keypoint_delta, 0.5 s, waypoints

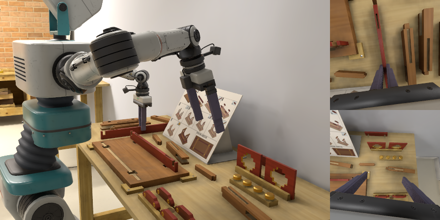R 133 256 958, 29 95 10, 33 0 -94, 128. L -109 461 1603, 0 100 0, -46 0 89, 12. Base. Camera 494, 0 22 97, 100 -1 0

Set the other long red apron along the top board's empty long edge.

R500500500 L492472492505500491494500511 B500500501
